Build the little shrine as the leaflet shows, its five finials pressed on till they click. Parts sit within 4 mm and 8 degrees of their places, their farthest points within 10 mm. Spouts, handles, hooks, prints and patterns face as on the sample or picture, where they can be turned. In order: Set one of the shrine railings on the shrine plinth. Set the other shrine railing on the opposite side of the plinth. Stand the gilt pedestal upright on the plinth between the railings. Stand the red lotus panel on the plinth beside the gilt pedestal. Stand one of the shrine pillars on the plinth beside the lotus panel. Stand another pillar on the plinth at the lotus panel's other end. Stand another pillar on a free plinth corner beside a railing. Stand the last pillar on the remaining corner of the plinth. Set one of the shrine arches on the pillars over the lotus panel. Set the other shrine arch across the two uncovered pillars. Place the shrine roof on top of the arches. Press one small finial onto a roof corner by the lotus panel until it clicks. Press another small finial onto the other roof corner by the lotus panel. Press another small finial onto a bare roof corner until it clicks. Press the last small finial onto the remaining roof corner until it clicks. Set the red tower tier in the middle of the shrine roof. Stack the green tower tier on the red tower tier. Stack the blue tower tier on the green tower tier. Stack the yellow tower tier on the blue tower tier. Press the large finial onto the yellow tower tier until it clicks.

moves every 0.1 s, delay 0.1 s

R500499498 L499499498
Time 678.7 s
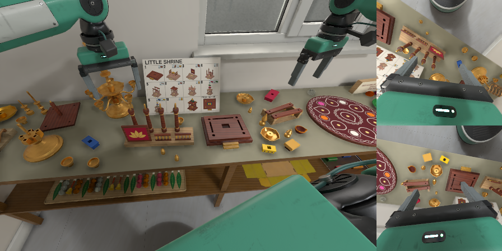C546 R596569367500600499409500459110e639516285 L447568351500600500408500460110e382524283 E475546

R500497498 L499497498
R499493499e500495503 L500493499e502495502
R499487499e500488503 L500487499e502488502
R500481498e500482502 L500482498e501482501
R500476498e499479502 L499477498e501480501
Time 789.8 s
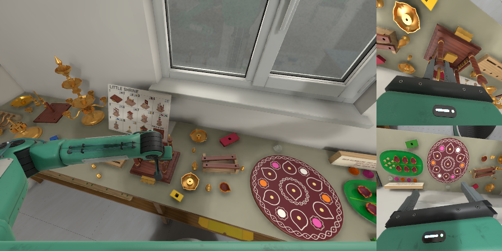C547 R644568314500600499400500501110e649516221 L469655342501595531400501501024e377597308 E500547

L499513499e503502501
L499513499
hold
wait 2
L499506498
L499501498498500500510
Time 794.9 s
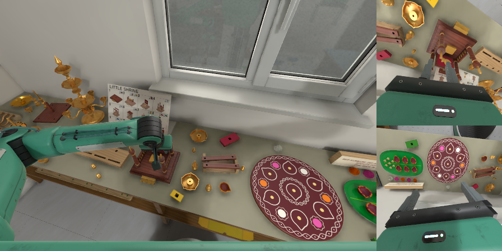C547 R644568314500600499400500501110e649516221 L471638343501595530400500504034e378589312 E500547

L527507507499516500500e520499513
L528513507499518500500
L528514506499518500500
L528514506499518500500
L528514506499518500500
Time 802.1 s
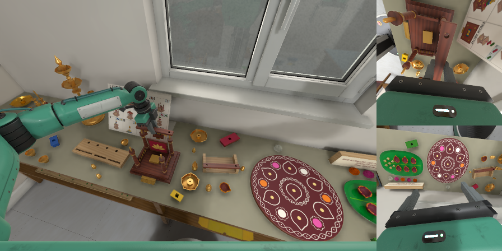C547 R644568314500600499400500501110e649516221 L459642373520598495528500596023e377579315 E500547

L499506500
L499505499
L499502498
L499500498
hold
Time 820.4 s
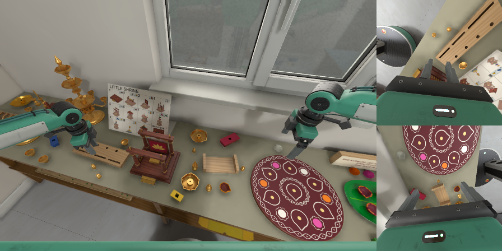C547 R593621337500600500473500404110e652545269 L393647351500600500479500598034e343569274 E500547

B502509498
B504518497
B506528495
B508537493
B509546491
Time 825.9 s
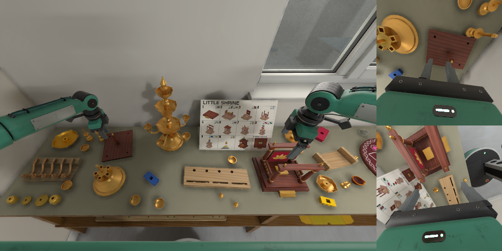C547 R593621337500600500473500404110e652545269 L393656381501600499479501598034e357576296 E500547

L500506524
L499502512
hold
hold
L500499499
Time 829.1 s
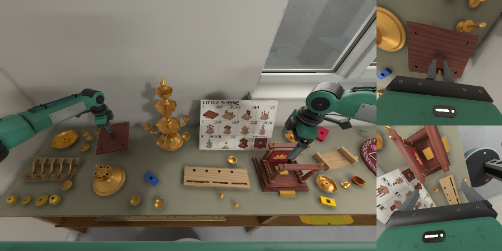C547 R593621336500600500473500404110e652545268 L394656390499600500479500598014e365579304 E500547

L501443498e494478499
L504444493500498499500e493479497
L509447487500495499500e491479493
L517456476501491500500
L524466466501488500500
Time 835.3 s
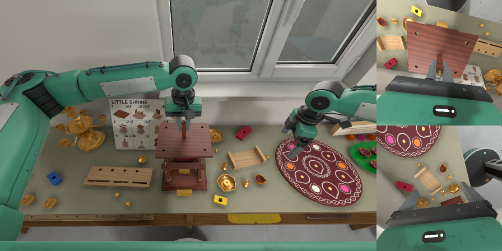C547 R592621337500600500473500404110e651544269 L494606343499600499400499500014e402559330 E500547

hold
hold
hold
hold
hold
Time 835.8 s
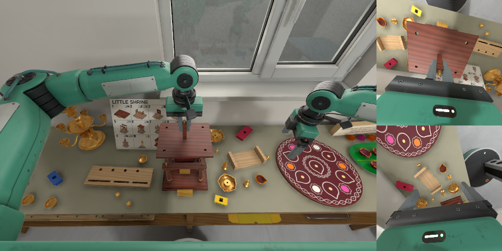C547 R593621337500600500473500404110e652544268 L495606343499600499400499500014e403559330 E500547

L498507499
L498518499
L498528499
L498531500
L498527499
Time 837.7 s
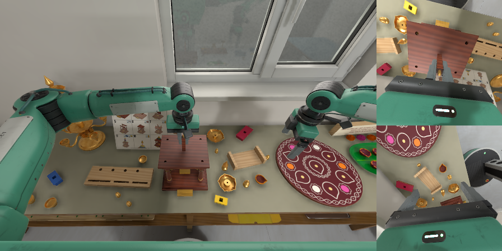C547 R593620337500600500473500404110e652544268 L494626344500600498400500501014e402570329 E500547

L499503498
L499501498
hold
hold
L499502499
L499506499e501502500
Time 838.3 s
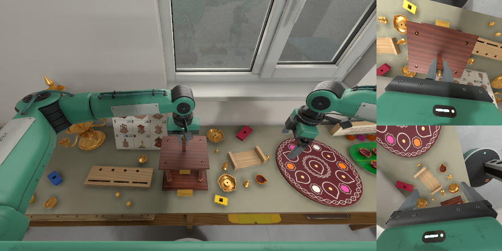C547 R593621337500600500473500404110e652544268 L494628344500600498400500501014e402572328 E500547

L499507499e501502500
L498505499e501502500
L499503498e501502500
hold
hold
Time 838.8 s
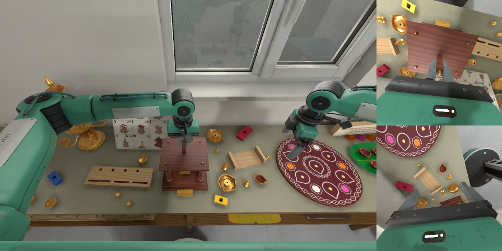C547 R593621337500600500473500404110e652544269 L494631344500600498400500500014e402573328 E500547

hold
L499499499
L499499499500500500514
hold
hold
hold
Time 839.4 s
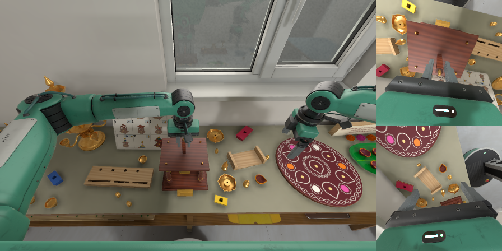C547 R593621337500600500473500404110e652544269 L494631344500600498400500500028e402573328 E500547

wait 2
L499489499
L499477499
L499465499
L496460497500500500506
L484470493500501500500
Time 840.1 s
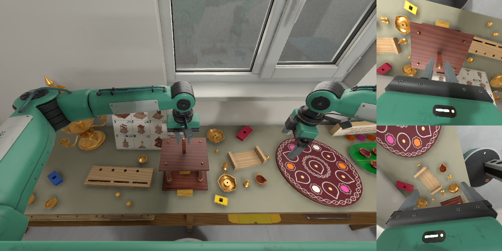C547 R593621337500600500473500404110e652544268 L494623344500600498400500501028e402569329 E500547

L470486488500503500500e473490490
L459503485500504500500
L454513483501504500500
L454518482500504500500
L455519482500504500500
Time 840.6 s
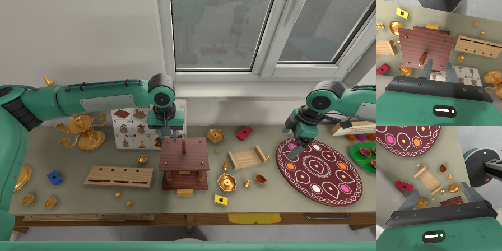C547 R593620337500600500473500404110e652544268 L478617338500600499400500506034e386565322 E500547

L455519482500504500500
L455519482500505500500
L454520482500505500500e462503464
L454520482500504500500
L455519482500504500500
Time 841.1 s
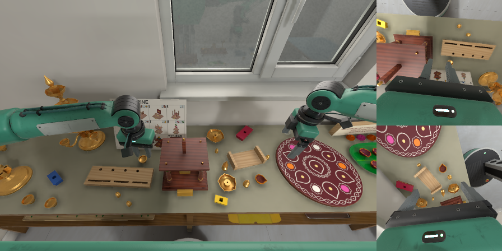C547 R593620337500600500473500404110e652544268 L454628329501600499401501514034e363569305 E500547

L455519482500504500500
L455519483500504500500
L456521483500504500500
L459526484501504501500
L464532485501503501500
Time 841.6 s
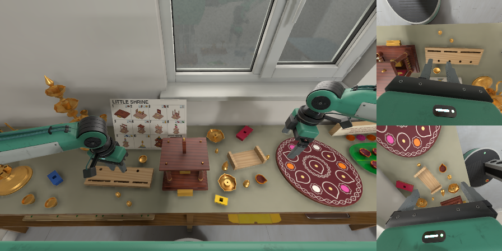C547 R593620337500600500473500404110e652544269 L430640321501600500402501522034e346570280 E500547

L472539489500502500500e492503478
L480545493500502500500e497506490
L489548495e503512502
L496548497
L500539499
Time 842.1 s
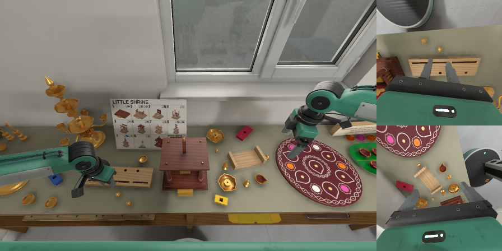C547 R593620337500600500473500404110e652544269 L416662316501600500403501526034e342573270 E500547

L500528499
L500514499
hold
hold
hold
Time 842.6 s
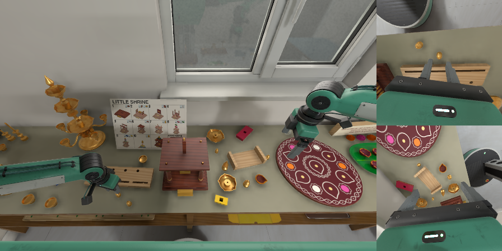C547 R593620337500600500473500404110e652544269 L416675316501600500403501526034e344578273 E500547

hold
hold
hold
L501499500
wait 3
L500511500
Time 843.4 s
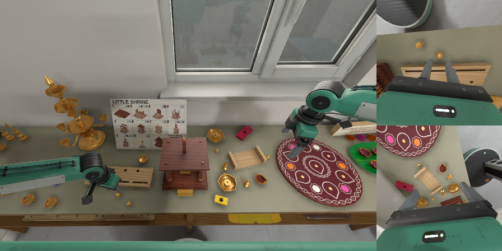C547 R593620337500600500473500404110e652544269 L416675316501600500403501526034e344578273 E500547

L499523500500500501500
L499531500
L500533500
L500526499
L500515498e505506506
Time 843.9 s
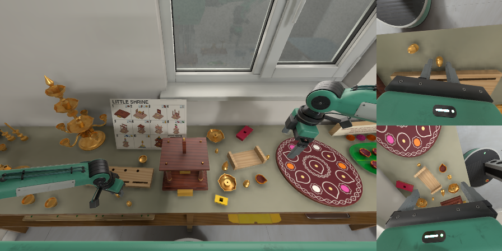C547 R593620337500600500473500404110e652544269 L416689317500600500403500526034e347584276 E500547

L500505499
L500500500
hold
L500499499500500500465
hold
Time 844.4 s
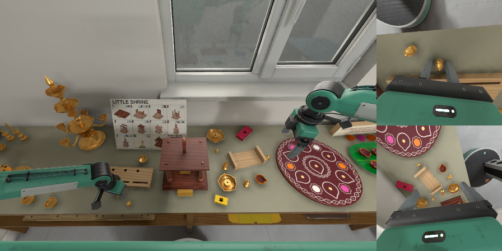C547 R593620337500600500473500404110e652544269 L416692317500600500403500526034e348586277 E500547

hold
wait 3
L500497499
L500494499
L500489499
L500482499
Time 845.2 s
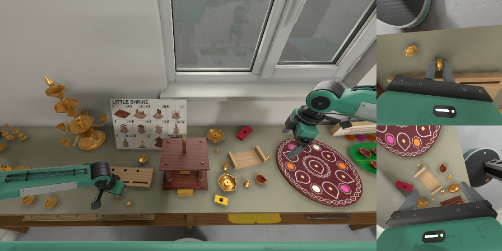C547 R593620337500600500473500404110e652544269 L416691317500600500403500526019e348585277 E500547

L500469500
L502458502
L509452506500498500500
L516451511500496500500e501485510
L524455518499494500500
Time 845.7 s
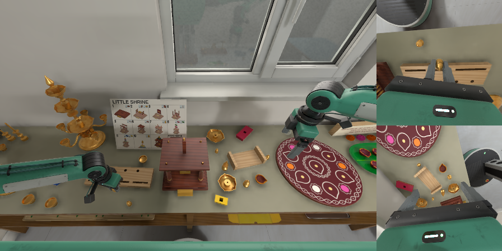C547 R593620337500600500473500404110e652544269 L418673318500600500403500525019e345579274 E500547

L532463524499492500500
L536470527500491500500
L539475529500490500500
L540476530500490500500
L540477530500490500500e531499541
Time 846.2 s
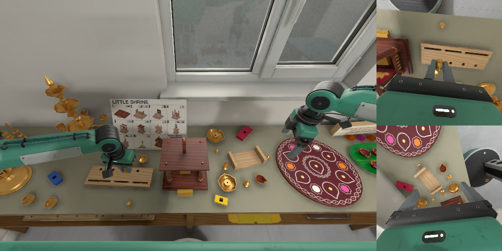C547 R593620337500600500473500404110e652544269 L435654331500600499401500510019e353577291 E500547

L540477531501490500500
L540477531501490500500
L540477530501490499500
L540477530500490499500
L540479530500489500500e540493531
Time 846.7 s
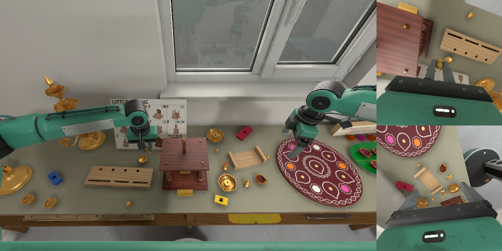C547 R593620337500600500473500404110e652544269 L457641347500600499400500491019e372576311 E500547

L539483529501490500500
L530495522501492500500
L518506514501495500500
L507506506
L500502501
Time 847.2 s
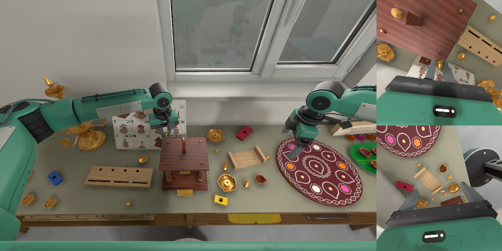C547 R593621337500600500473500404110e652544268 L475637361499600499403499475019e389576323 E500547

L498500499500500499500
hold
L500499498
L500500492
L500502487
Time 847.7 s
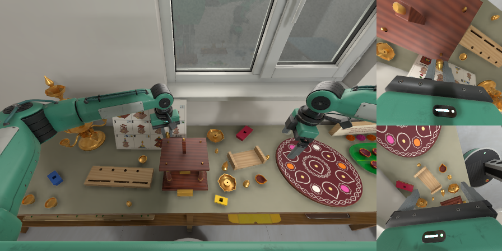C547 R593621337500600500473500404110e652544268 L476637361500600500403500475019e390576323 E500547

L499505490
L498507495
L498506498
L499505499
L500505499
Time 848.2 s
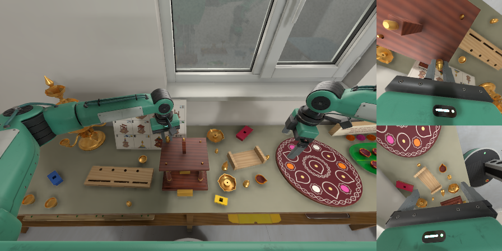C547 R593621337500600500473500404110e652544268 L476640358500600499403500475019e389578322 E500547

L500505499
L499505499
L498504499
L498503499
L499502499
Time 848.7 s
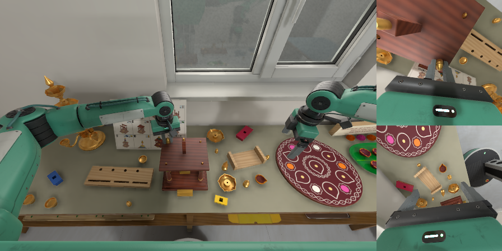C547 R593621337500600500473500404110e652544268 L476643358500600500403500475019e389579322 E500547

hold
hold
L498501499
L498500499500500500510
L499500499500500500506
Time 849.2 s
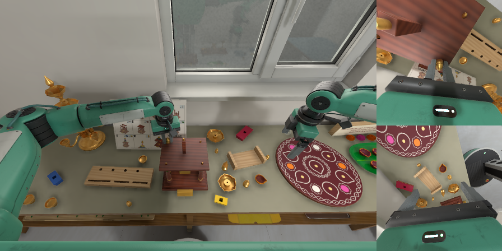C547 R593621337500600500473500404110e652544269 L476643358500600499403500475020e389580322 E500547

hold
hold
L499498498
L499494498
L499490499
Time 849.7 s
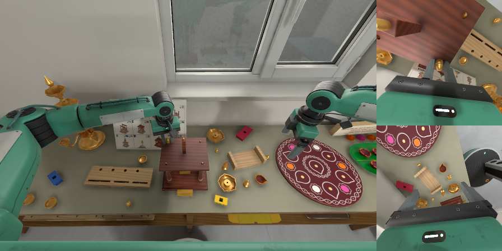C547 R593621337500600500473500404110e652544268 L476643358500600499403500475025e390580322 E500547

L499493499
hold
hold
L499499499500500500475
hold
hold
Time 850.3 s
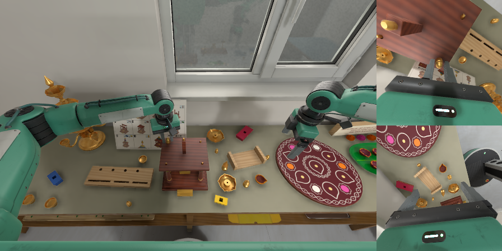C547 R593621337500600500473500404110e652544268 L476641358500600499403500475019e389579322 E500547

hold
L499502499
L499508499
L499513498
L498516498e500505499
R499500501 L498518499
